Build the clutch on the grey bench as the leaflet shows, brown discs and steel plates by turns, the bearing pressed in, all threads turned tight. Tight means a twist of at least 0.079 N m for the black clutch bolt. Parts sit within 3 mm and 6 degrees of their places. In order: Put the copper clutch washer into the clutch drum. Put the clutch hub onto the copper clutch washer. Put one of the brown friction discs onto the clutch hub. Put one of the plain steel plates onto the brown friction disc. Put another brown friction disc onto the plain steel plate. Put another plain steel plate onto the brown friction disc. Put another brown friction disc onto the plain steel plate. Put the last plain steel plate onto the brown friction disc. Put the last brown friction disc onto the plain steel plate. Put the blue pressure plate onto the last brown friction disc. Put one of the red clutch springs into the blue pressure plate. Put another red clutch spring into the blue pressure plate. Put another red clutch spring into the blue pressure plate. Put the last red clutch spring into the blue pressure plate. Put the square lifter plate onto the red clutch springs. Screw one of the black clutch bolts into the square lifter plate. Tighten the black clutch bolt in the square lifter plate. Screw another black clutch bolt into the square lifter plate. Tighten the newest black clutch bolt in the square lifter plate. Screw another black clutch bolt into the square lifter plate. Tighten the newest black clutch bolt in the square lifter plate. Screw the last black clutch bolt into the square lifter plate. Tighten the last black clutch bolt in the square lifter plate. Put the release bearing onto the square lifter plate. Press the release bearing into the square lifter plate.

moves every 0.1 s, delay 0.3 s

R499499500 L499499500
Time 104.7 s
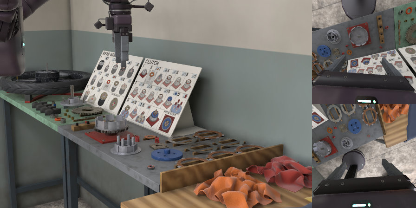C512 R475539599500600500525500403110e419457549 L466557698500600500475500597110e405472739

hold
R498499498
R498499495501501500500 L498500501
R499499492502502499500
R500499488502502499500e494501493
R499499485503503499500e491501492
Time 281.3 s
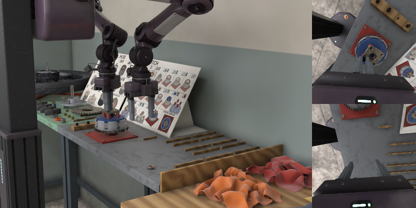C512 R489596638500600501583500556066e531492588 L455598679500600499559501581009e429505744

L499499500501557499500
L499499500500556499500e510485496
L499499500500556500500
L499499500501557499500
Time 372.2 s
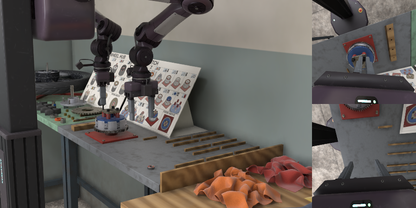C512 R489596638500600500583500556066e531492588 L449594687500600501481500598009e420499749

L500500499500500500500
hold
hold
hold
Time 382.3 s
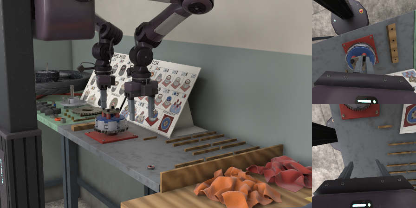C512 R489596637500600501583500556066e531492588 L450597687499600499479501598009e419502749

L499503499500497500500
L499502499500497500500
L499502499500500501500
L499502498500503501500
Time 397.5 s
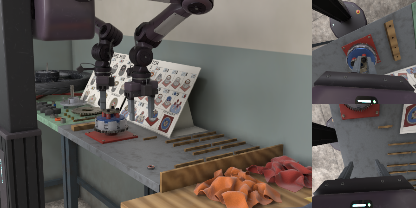C512 R489596638500600500583500556066e531492588 L449598687499600499485500599017e416506748

L499500500499524500500e504492501
L499500500499546500500
L499500499499555500500
L499500499499556500500
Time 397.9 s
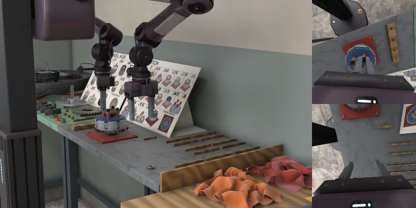C512 R489596638500600501583500555066e531492588 L449598687499600499488500599010e416506748

L499500498499557500500e509491500
L499500498499557500500
L499500498498557500500e508489500
L498500498498557500500
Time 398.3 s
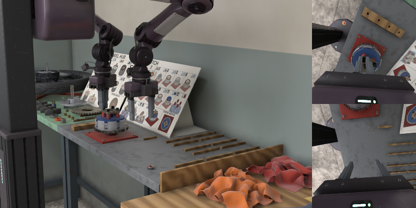C512 R489596638500600500583500555066e531492588 L449598687498600500565501576010e419503749

L498500497499557500500
L498500497499556500500e509490499
L497500497498557500500
L497500498498557500500e509486498
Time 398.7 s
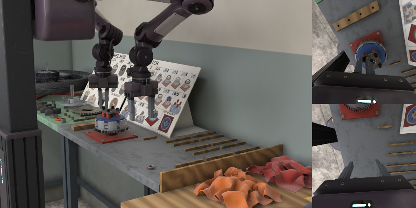C512 R489596638500600500583500556066e531492588 L450598688499600500600501498010e422498749

L497500498499557500500
L497500498499557500500
L497500499499557500500
L497500499499557500500e503497498
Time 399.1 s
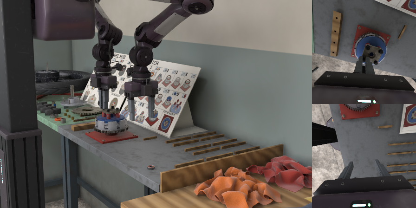C512 R489596638500600500583500555066e531492588 L450598687499600499563500422009e426493748

L497500499499556500500
L496500499499557500500e498502500
L497500499499557501500e500500501
L497500500498557501500e497501501
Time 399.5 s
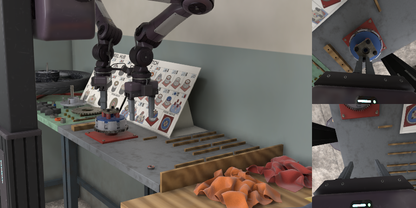C512 R489596637500600500583500556066e531492588 L450598687499600500481500402009e430489747

L497500500498557501500
L497500500499556500500e497503501
L497500500499557500500
L497500500499553500510
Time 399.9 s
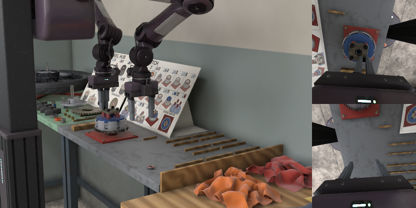C512 R489596637500600501583500556066e531492588 L450598687499600499412498452009e430489747

L498500500499532500508
L498500500500511501500
hold
hold
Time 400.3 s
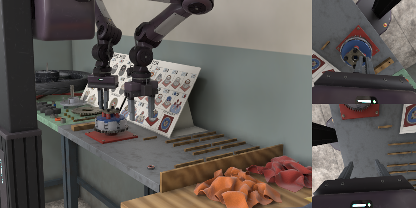C512 R489596638500600501583500556066e531492588 L449598687499600499404499529009e431488746

hold
hold
hold
L499500500500476500500
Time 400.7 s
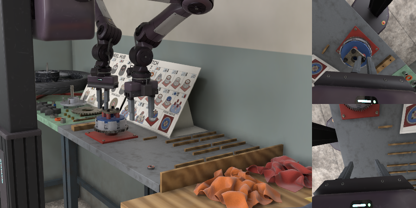C512 R489596638500600501583500556066e531492588 L449598687498600499405498533017e432487746

L499500500501452500500
L499500499501444500500
L499500500501443500500
L499500500501443500500
L499499499501444501500
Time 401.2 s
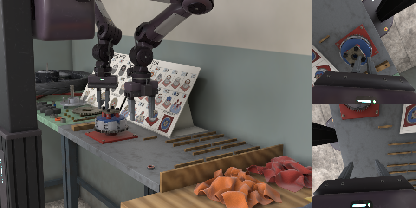C512 R489596638500600500583500556066e531492588 L449598687498600499400498497017e429490747

L499499499501444501500
L499500499501443500500e492509501
L499500499501443500500
L500499500501443500500
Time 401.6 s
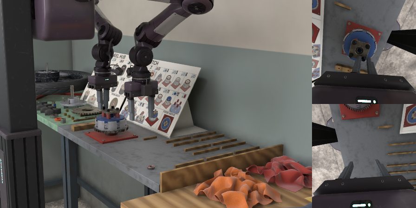C512 R489596638500600500583500556066e531492588 L449598687498600499438498421017e424496748

L499500500502443501500
L499500499501444501500
L500500499501444500500e495506500
L499500500501443500500
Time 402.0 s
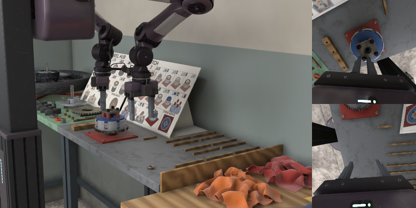C512 R489596638500600500583500555066e531492588 L449598687499600499521499402017e420500749

L499499499501443500500
L499499499501444501500
L499500499501444501500e500503499
L499500500501443501500e503497500
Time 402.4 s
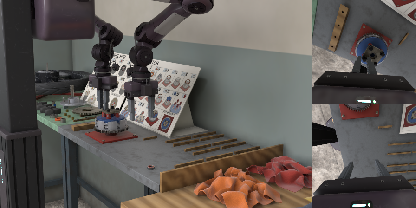C512 R489596638500600500583500555066e531492588 L449599687499600499588501453017e417504749

L499500500501443501500
L499500499501443500500e501499500
L499499500501444500500e504496499
L499499500501444501500
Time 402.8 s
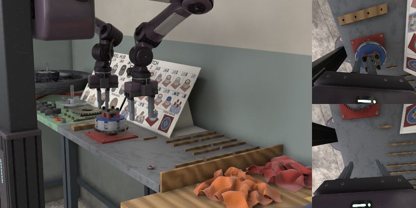C512 R489596638500600500583500556066e531492588 L449598687498600499593502537017e416506748

L499500499501443501500
L499500499501447500483e496506499
L499499499501468500500
L499499500500489500500
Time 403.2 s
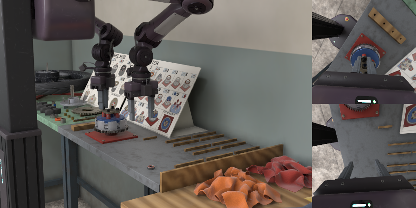C512 R489596638500600500583500556066e531492588 L449598687498600499531501595017e416506748

hold
hold
hold
L500500500500504500500
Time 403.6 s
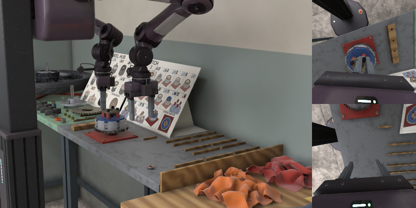C512 R489596638500600500583500556066e531492588 L449598687498600499481501598010e414508748

L500500500500524500500
L500500500499546499500
L500500499499555499500
L499500499499556500500e508491501
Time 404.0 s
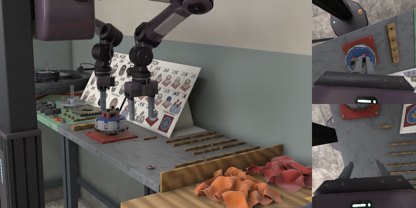C512 R489596638500600501583500555066e531492588 L449598687498600499488501599010e414508748

L499500498499557500500
L499500498499557500500
L499500498499557500500e508490501
L498500498498557500500
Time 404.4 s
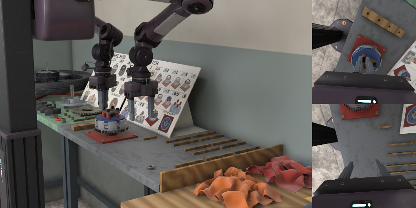C512 R489596638500600500583500556066e531492588 L449598687498600500565501576010e417505749

L498500497498557500500
L498500497499557500500e509490500
L497500498499557500500
L497500498499557500500
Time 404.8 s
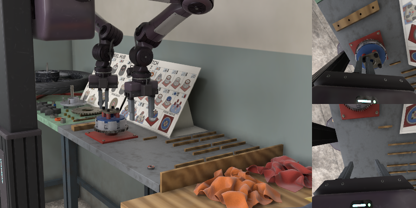C512 R489596638500600500583500556066e531492588 L450598688498600499600502498010e420501749

L497500498499556500500e509488500
L497500498499557500500
L496500499499557500500
L496500499499557501500
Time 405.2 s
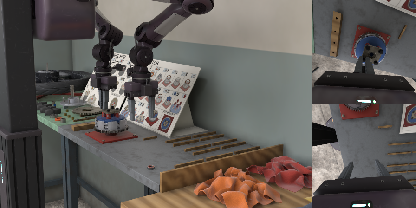C512 R489596638500600500583500555066e531492588 L450599687499600500563501422009e423497748

L496500499499557501500e511487497
L496500499499557501500e507492498
L496500500499556501500e501498500
L496500500499557501500e502497500
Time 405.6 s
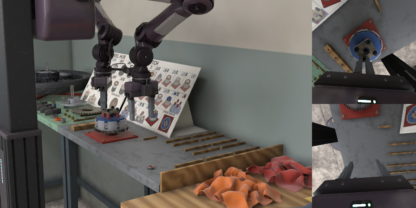C512 R489596637500600500583500556066e531492588 L450599687499600500481500402009e428492747

L497500500499557501500e501499500
L497500500499557501500e499501501
L497500500498557500500e496501501
L497500500499553500510
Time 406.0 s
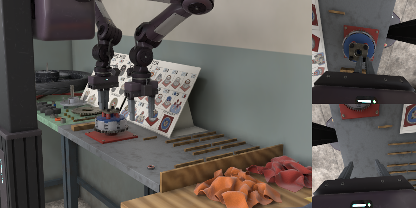C512 R489596637500600501583500556066e531492588 L450599687499600500413499451009e430489747

L497500500499533501508
L498500500500511501500
hold
hold
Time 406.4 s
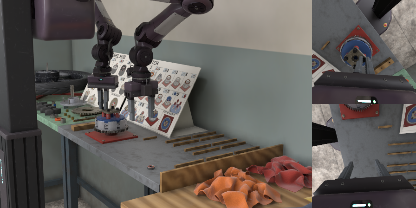C512 R489596638500600501583500555066e531492588 L449599687499600499404499529009e430489747

hold
L499500500500496500500
L499500499500476500500
L499499499501454500500
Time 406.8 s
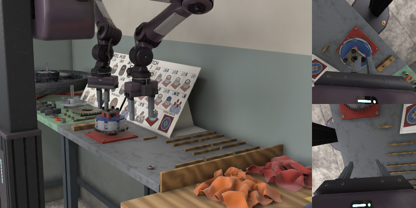C512 R489596638500600500583500556066e531492588 L449599687498600500405499532017e431489746

L499499500501445501500
L499500500501444500500
L499500500501443500500
L499500499501443500500
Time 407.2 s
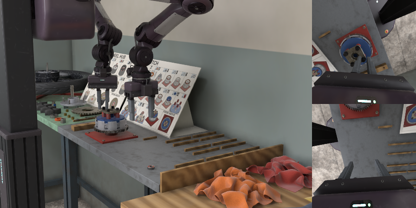C512 R489596638500600500583500556066e531492588 L449599687498600500401498486017e428491747

L499500499501443500500e493509501
L499499499501444500500
L500499499501444500500
L499500500501443501500
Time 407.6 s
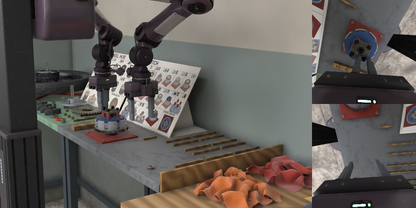C512 R489596638500600500583500556066e531492588 L449599687498600499448498415017e423497748

L499500500501443501500
L499500499501444500500e495506500
L499500499501443500500
L499499499501443501500
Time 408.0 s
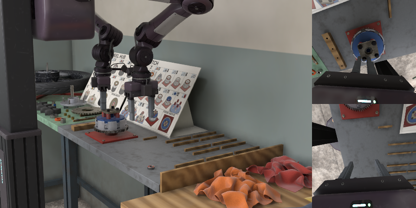C512 R489596638500600500583500556066e531492588 L449599687498600499531500405017e420501749

L499499500501444501500
L499500500501444500500
L499500499501443500500e501500499
L499499499501443501500e505496500
